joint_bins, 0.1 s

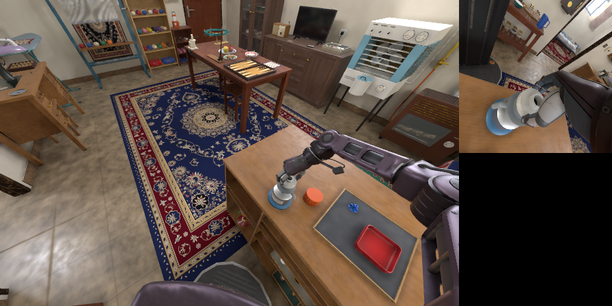R joints 83 32 -104 71 129 -70 -94, 495 -90 159, 0 0 -100, -50 86 0, 50, tips 12 8 104, 20 70 105, 4 71 105, -9 36 47, -18 35 43. Torso joints 731. Base. Camera 126 23 670, 63 22 -75, 33 -95 0

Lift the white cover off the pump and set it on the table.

128 128 128 128 128 128 128 112 128 128 128 128 128 128 128 128 128 128 128 128 128 128 128 128 128 128 128
